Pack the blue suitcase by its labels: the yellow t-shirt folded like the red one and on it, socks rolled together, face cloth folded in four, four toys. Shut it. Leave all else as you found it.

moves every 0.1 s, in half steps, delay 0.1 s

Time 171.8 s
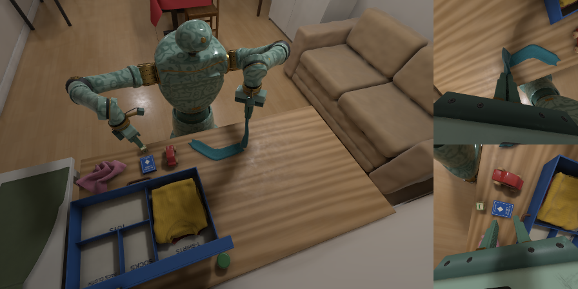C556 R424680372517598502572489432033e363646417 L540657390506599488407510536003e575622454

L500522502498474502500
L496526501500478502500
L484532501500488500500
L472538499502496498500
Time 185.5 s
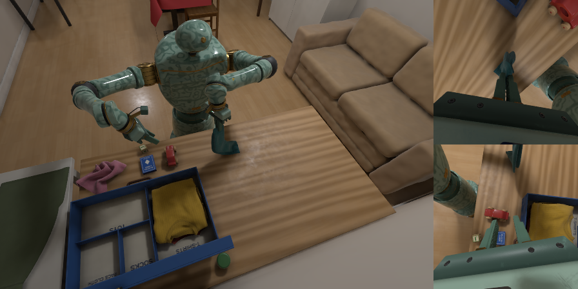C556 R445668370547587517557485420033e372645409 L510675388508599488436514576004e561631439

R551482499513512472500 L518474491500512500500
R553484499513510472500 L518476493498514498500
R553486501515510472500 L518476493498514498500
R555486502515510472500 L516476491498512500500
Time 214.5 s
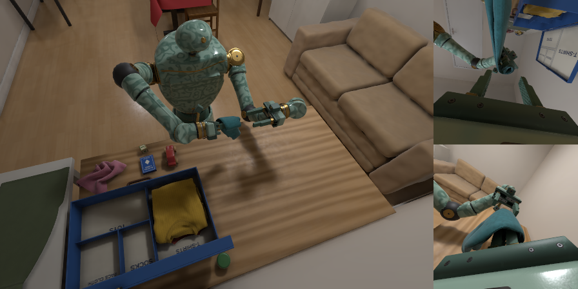C556 R526655380595507529525429434004e424620406 L542654386404500470529491405059e555704438

hold
hold
hold
hold
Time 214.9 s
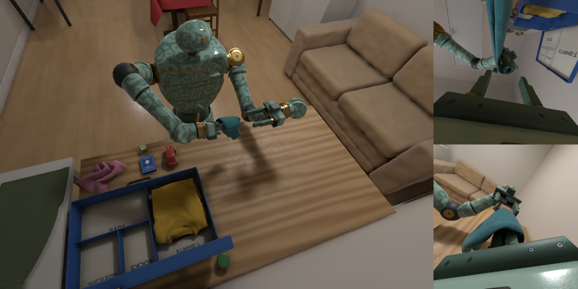C556 R526655380595507529525429434004e424620406 L542654386404500470529491405059e555704438

hold
L488498500498500500504
L476498496498500500509
L465496494496500499500
L459496493494500499500
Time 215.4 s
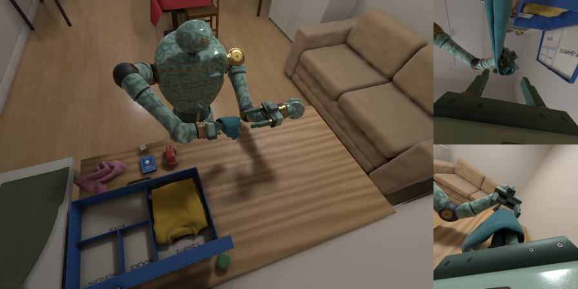C556 R526655381595507529525429434004e424620406 L540654385404500470529490405068e553704437

L455496492492500499500
L455498490494500499500
L455498490496500499500
L457498490496500499497
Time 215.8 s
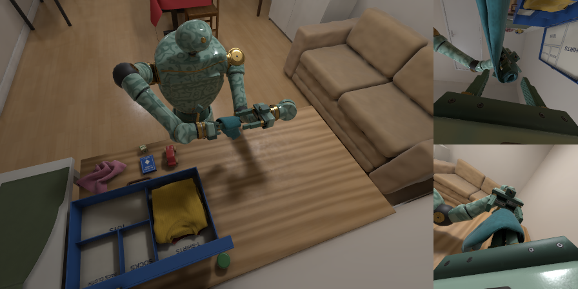C556 R526655380595507529525429434004e424620406 L530654382405500470529486406068e545704435

L465498492496500497500
L477500494e486500499
L488498498498500500500e498502502
Le500502502
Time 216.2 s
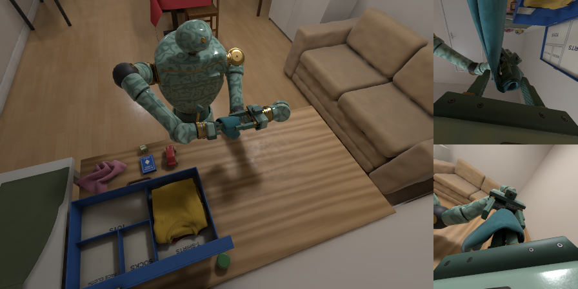C556 R526655380595507529525429434004e424620406 L523654380404500470529484406065e538703434

hold
hold
hold
hold
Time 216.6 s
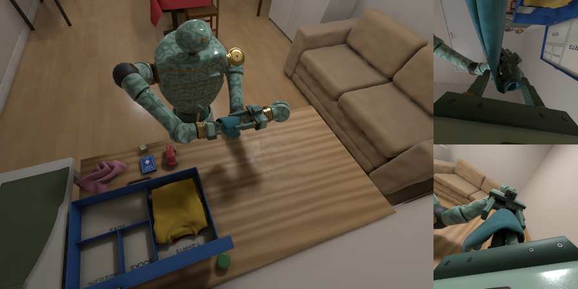C556 R526655380595507529525429434004e424620406 L523654380404500470529483406065e538703434

L500500502500500500497
L500500502500500500496
hold
L500498502500500500497
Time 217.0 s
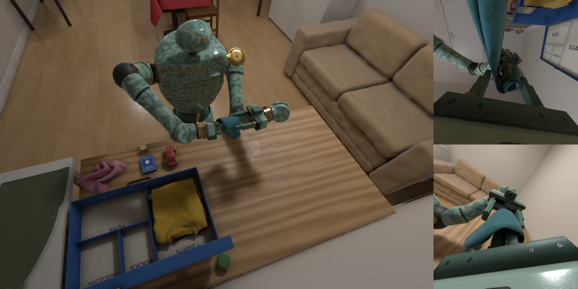C556 R526655380595507529525429434004e424620406 L523654380404500470529483406061e538704435

hold
L500498502500500500497
hold
L500498502500500500497
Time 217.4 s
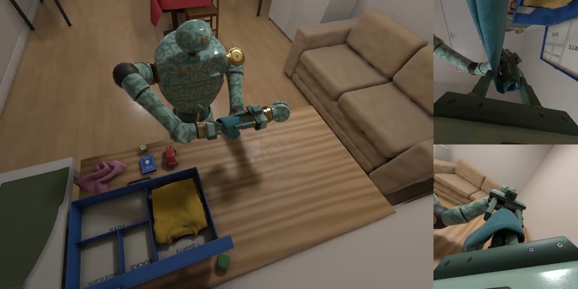C556 R526655381595507530526429434004e424620406 L523654380405500470529483406056e538704435

hold
L499498504500502500497
hold
hold
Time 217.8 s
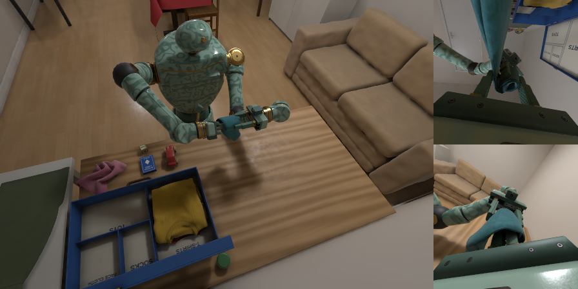C556 R526655381595507530526429435004e424620406 L523654380405500470529483406051e538703434

hold
hold
hold
hold
R500498498502502498500 L498498502
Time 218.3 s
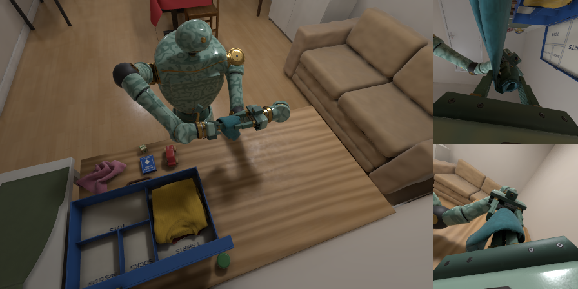C556 R526655381595507530526429435004e424620406 L523654380404500470529483406051e539703434

L498498500498500498500
R498498498502502498500 L500500498
R500498498502502500510 L500498498498502500497
R500500500502502500506 L500498500500502500496
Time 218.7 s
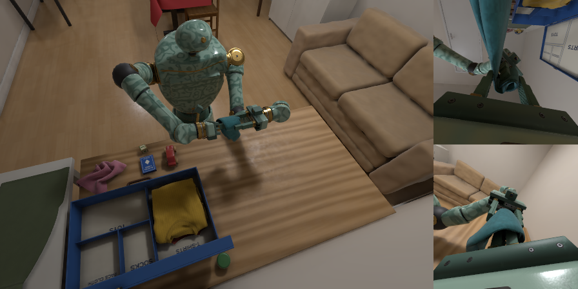C556 R526655380596506529524430433004e423620406 L523654379405500470529483406050e539703434

R500498500 L500498502500500500500
hold
hold
L499500504
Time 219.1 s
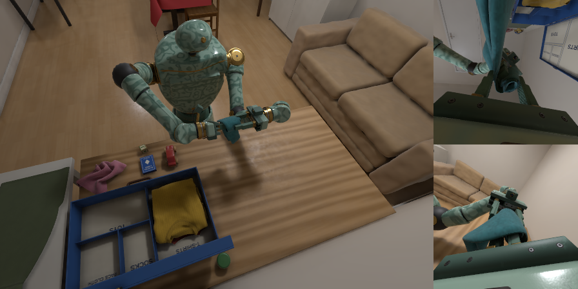C556 R527655381596506529524430433009e423620406 L523654379405500470530483406048e539703434

L501500504
L505500505
L509500506
L509500506
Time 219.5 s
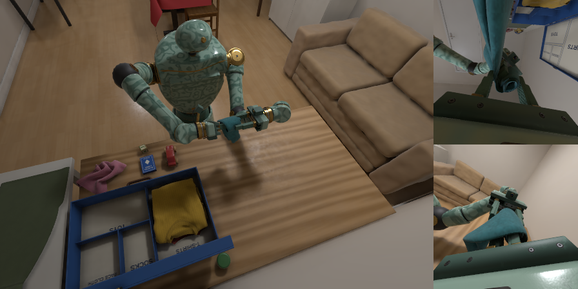C556 R527655381596506529525430433009e423620406 L524654379405500470529483406048e539703434

L509500506
L509498508
L509498508500502500497
L509500506500502500509
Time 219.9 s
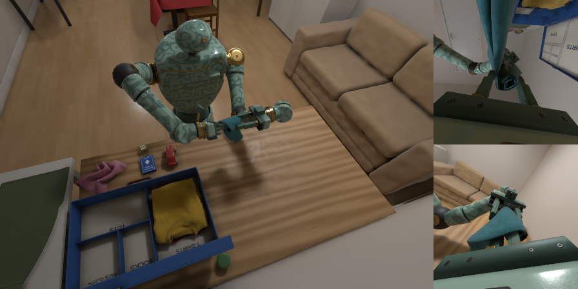C556 R527655381596506529524430433009e423620406 L526654380405500470529483406047e541703435

L509500506500500500497
L509500506
L505498505
L501498504500502500497
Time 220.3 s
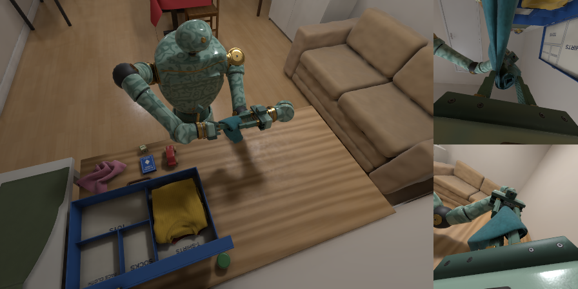C556 R527655381596506529525430433009e423620406 L528654380405500470530483406043e543704435

hold
L500498502500500500497
hold
L500500502500500500497
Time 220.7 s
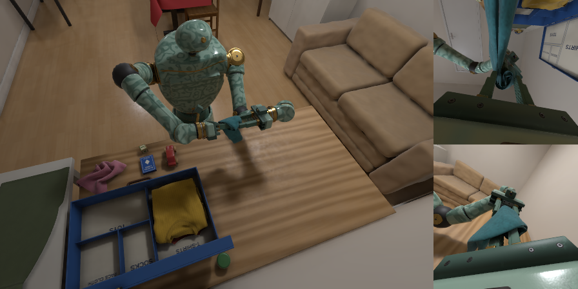C556 R526655380596506528524430433010e423620406 L528654381405500470529483406037e543704435

hold
L498498502498502500497
L498498502
L498498502500500500497
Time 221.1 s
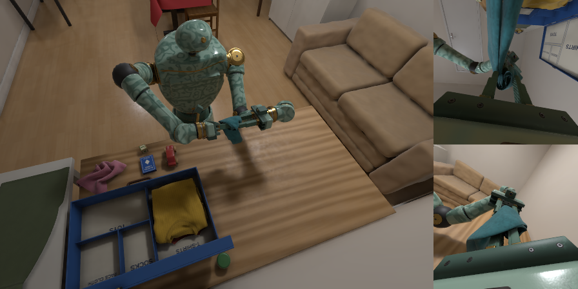C556 R526655380596506528524430433010e423620406 L528654381404500471529482406032e543704435

hold
L498498502500500500497
hold
L498498502500500500497
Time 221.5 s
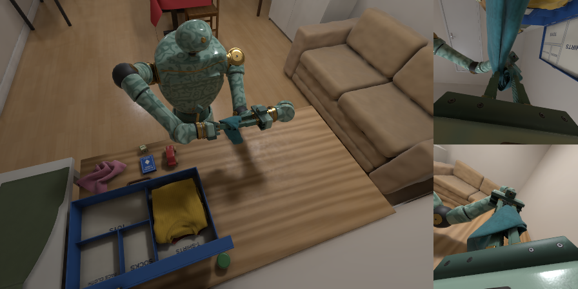C556 R526655380596506528524430433009e423620406 L528654381405500470529482406027e543704435

hold
L497500504500500500497
hold
L498498502500502500497
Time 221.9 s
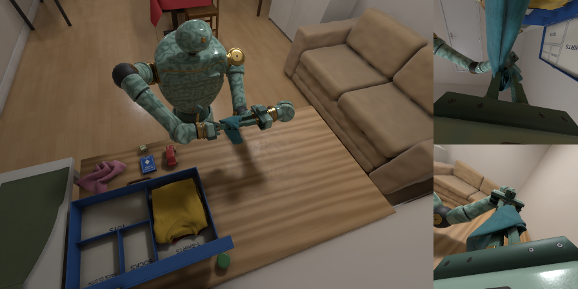C556 R526655380596506528524430433009e423620406 L528654381405500470530483406022e543704435

hold
L498498502500500500497
hold
hold
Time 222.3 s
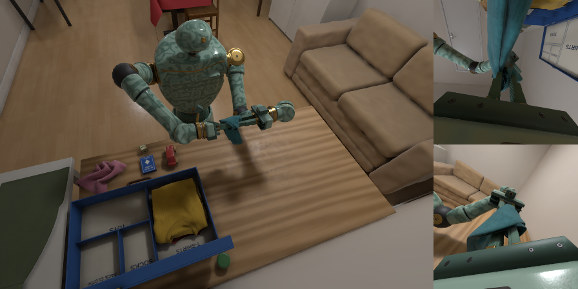C556 R526655380596506528524430433010e423620406 L528654381405500470529483406017e544704435

hold
hold
hold
hold
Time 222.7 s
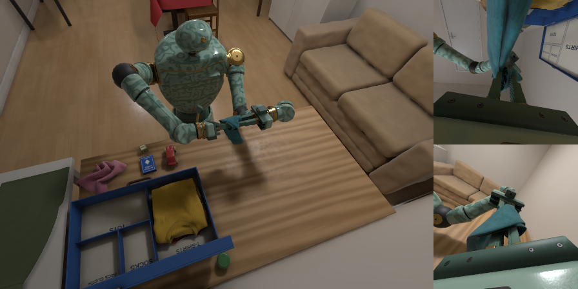C556 R526655380596506528524430433010e423620406 L528654381405500470529483406017e543704435

hold
hold
hold
hold
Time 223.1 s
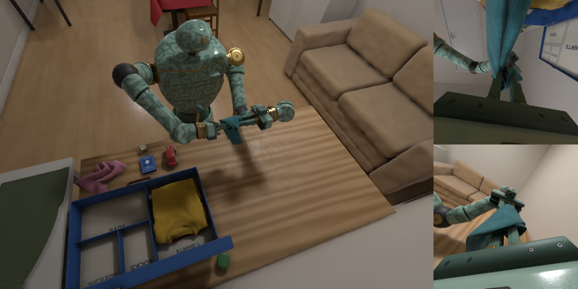C556 R526655380596506528524430433010e423620406 L528654381405500470529483406017e543704435

hold
hold
hold
hold
hold
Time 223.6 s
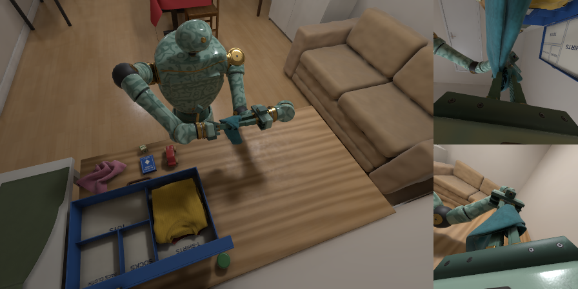C556 R526655380596506528524430433010e423620406 L528654381405500470529483406017e543704435

hold
hold
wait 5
L500498502500502500491
L502500502500502500491
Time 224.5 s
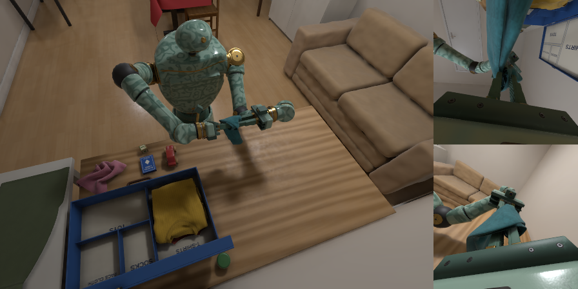C556 R526655380596506528524430433010e423620406 L528654381405500470529483406017e543704435

L502500502
L502498502
hold
hold
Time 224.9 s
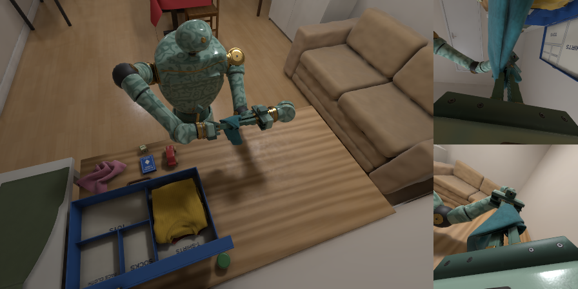C556 R526655380596506528524430433010e423620406 L529654381404500471529483406009e544704435

hold
hold
hold
L499498504
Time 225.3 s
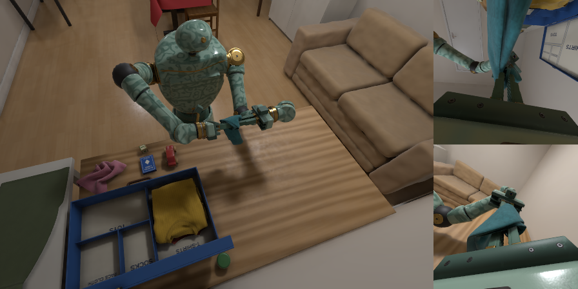C556 R527655380596506528524430433010e423620406 L529654381404500471529483406009e544704435

hold
hold
hold
hold
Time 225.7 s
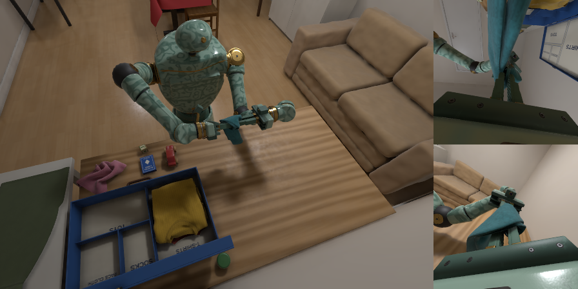C556 R527655380596506529524430433010e423620406 L529654381404500471529483406009e545704435

hold
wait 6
R498498500 L502500502
L505500505
R496498501 L511500506498498500500
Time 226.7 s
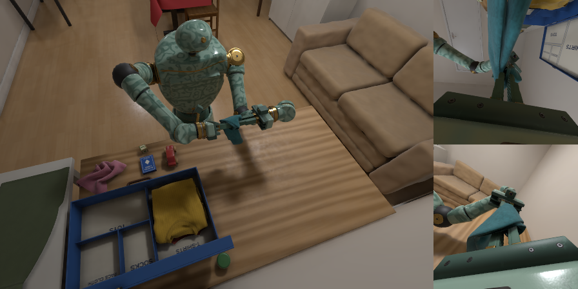C556 R527655380596506529524430433010e423620406 L529654381404500471529483406009e545704435

R494498501498500500500 L515500505
R492498501 L517500505
R492498501498498500500 L515500505
L511500504
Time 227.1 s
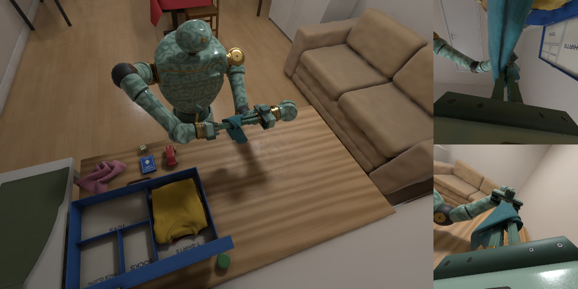C556 R525655380596506528524430433010e422620406 L532654382405500470530482406008e547704436

R496498499 L508500503
hold
L502500502
hold
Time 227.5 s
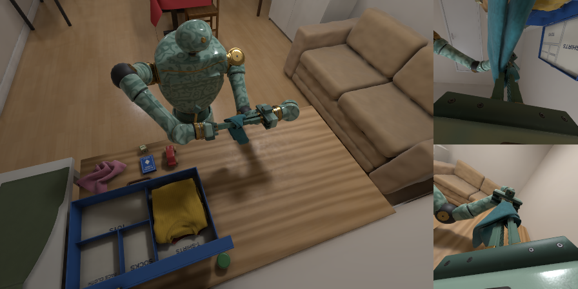C556 R525654380595506529525429434010e422620405 L534655383405500470529482406008e549704436

hold
hold
hold
hold
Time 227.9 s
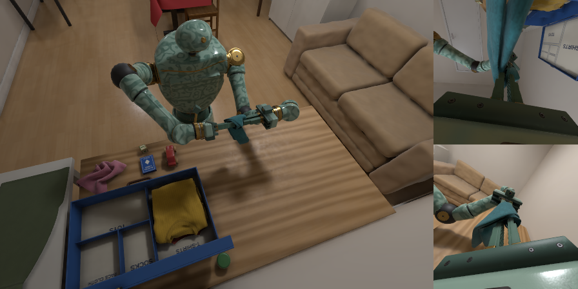C556 R525654380595506529525429434010e422620405 L534655383405500470529482406008e549704436

hold
hold
hold
L500498502
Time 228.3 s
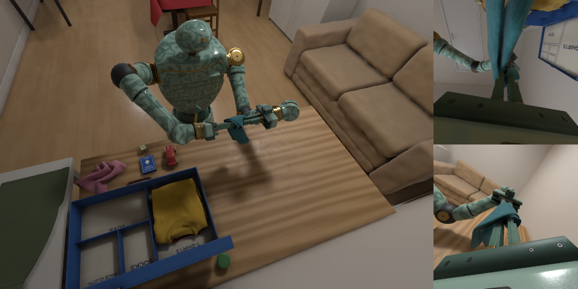C556 R525654380595506529525429434010e422620405 L534655383405500470529482406008e549704436

hold
R494498501498500500500
R484496497496500501504
R473494493492498501500
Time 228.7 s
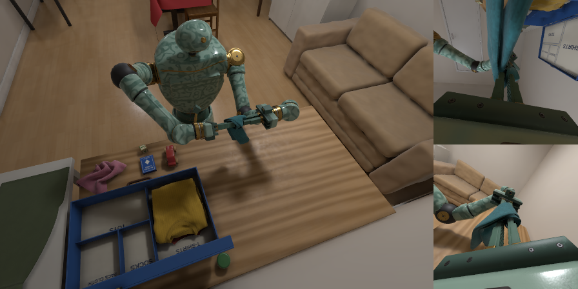C556 R524654380595506529525429434010e421620405 L534655383405500470529482406008e549704436

R465494490486498499500e466504498
R463496489480498496500e455514492
R465498490477498494500e453520489
R467498492475498493500e461518491
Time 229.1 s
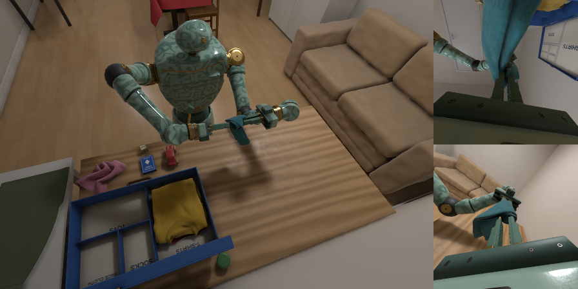C556 R519654378595508529525424440014e415621405 L534655383405500470529482406008e549704436

R471498493475496493505e465518494
R473500493475496493500e471518493
R477502494475498491500
R480500496477498492500
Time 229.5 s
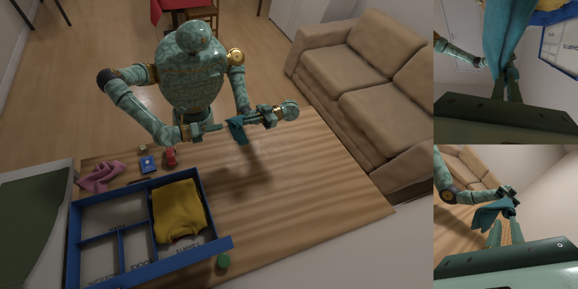C556 R512654376595508530521412457019e407625403 L534655383405500470529482406008e549705436

R488500500483498495500
R494500499490500498500
hold
hold
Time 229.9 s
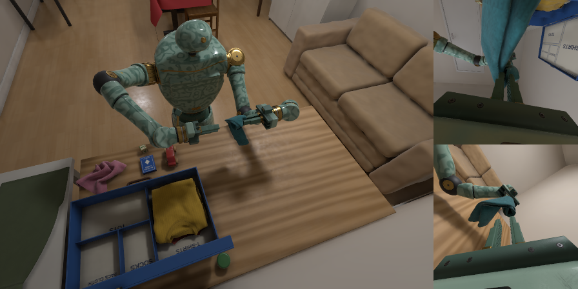C556 R509654375595508529517407469019e404627403 L534655383405500470529482406008e549704436

hold
R500498502
hold
hold
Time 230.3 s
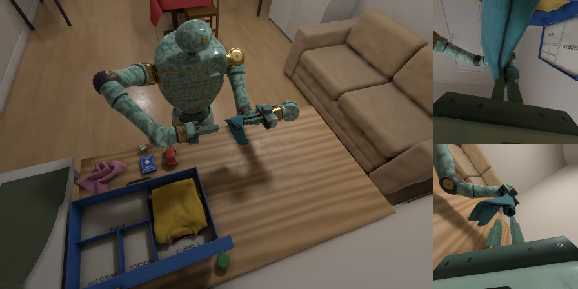C556 R509654375595508529517406469019e404627403 L534655383405500470529482406008e549704436

hold
hold
R500498502494498499503 L500498502508500501500
R498498502487498496504e489512496 L500498502515500505500
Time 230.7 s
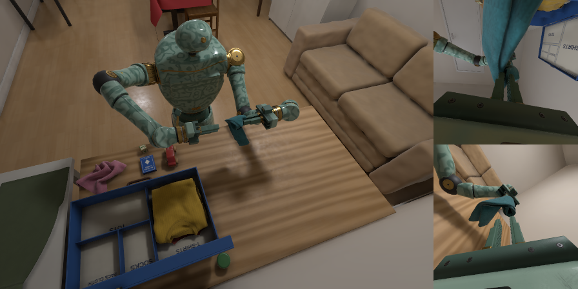C556 R509654375595508529517407469019e404627403 L534655383405500470529482406008e549704436

R498500502481498492500 L500498502523500508500
R496500499477498492500 L498498502529500509500e504502501
R496498499473498493500 L500500502531502510500
R496498501473498493504 L500498502530502512500
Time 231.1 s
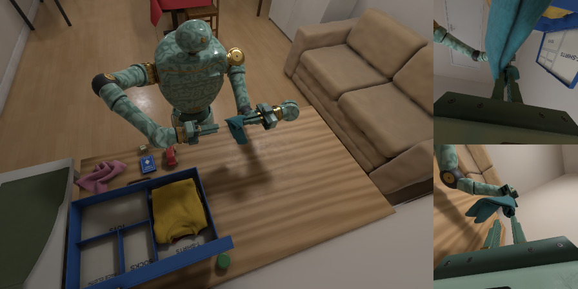C556 R508654375595507530513403481023e402629402 L534655383405500470530499405008e550705437

R498498502473498491500 L500498502532500512500
R496500501473498491500 L500498502532500512500
R496500501473498493500 L500500502533500510500
R496498501473498493503 L500500502531500510500
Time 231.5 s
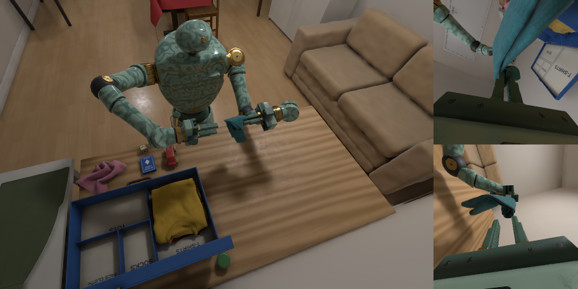C556 R508654374595507530508400499027e400632401 L534655383404498471528520406008e552706438

R498500502475498493500 L500498502530500512500
R498500500475498491500 L500498500530502512500e504502503
R498498500473496491500 L500498500530502512500
R496498501473496491504 L500498502531500510500
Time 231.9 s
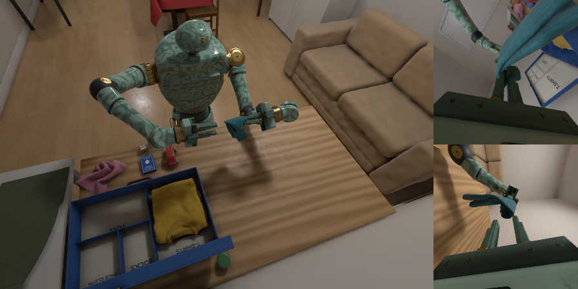C556 R507654374595507529501402521030e398634400 L534655383404497471524546415008e554707439

R498498502473498493500 L500500502533500510500
R498498502473498493500 L500498502532500512500
R498498502473498493500 L500498502532500512500
R496500499475498491503 L500498502531500510500
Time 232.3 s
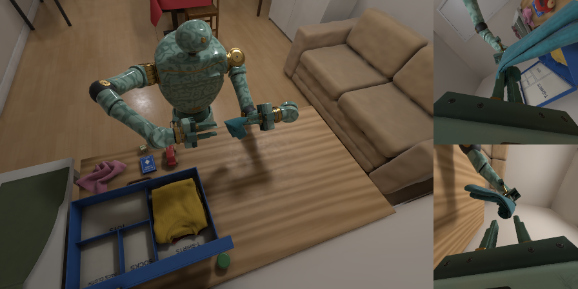C556 R507654374595507530495408540034e397636400 L534655383404496471519567428008e556708441

R498500502475498491500 L500500502531502510500
R498500502473498493500 L500500502530502512500
R498498502473498493500 L500500502530502512500e506502503
R498498502475498491504 L500498502530502512500
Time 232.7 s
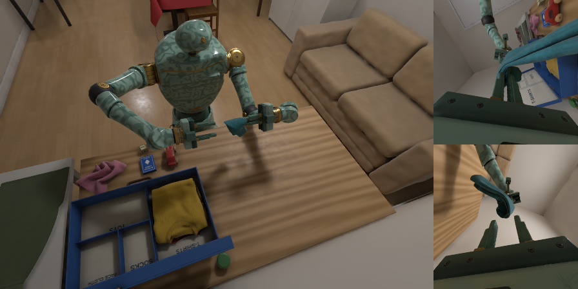C556 R506654374595507530489417554037e396638399 L534655383405495471513581443008e559709442

R498498500475498491500 L500498502530502512500
R498498500473498493500 L500498502531502510500
R498498502473498493500 L500498502533504510500
R498498502473498493503 L500498502532504512500
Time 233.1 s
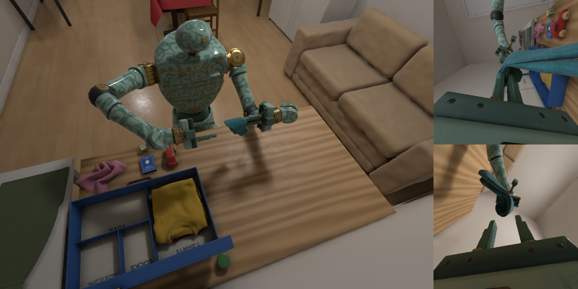C556 R506654374595507530483431571041e395640399 L534655383405493471504594465008e561709443

R498500502473498493500 L500498502530502512500
R500498502473498491500 L502500502531502510500
R498498502475498491500 L500500502531502510500
R498498502475498493504 L500498502530502512500e503502505
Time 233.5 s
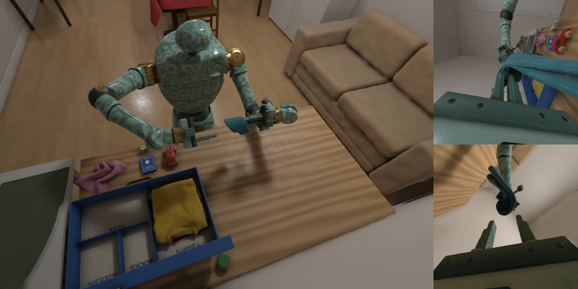C556 R505654374595507530478448583044e394642398 L534655383405492471496599488008e563710445

R498498500473498493500 L500498502530502512500
R500498502473498491500 L500498502533502510500
R500500502473498491500 L500500500533502510500
R498500502475498493500 L500498500531502510500
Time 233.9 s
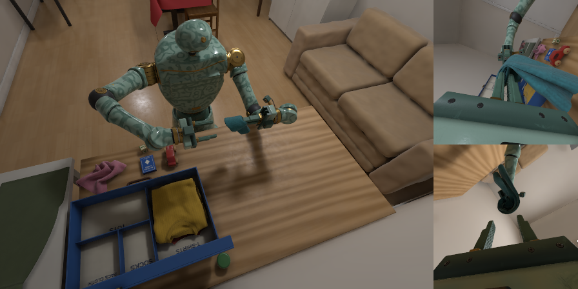C556 R505654374595507530475464590048e393644398 L534655383405491471488599508008e565710446

R498498502481498494500 L500498502523502508500
R500498502487498496503 L499498504515502507500
R500498500492500499500 L500500502508500503500
hold
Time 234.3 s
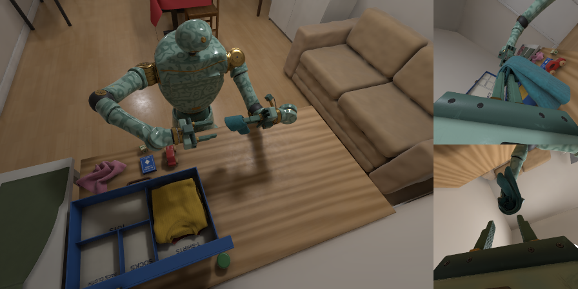C556 R505654374595507530471481594050e393646397 L534655383405490471481594529008e567710448

R500498502 L500498502500500500500
hold
hold
hold
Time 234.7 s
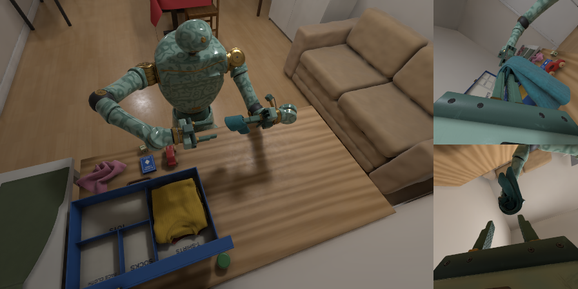C556 R505654374595507530472483594051e393646398 L534655383405490471481593530008e567710448

hold
hold
L500498502508500499497
L500498502516500501500
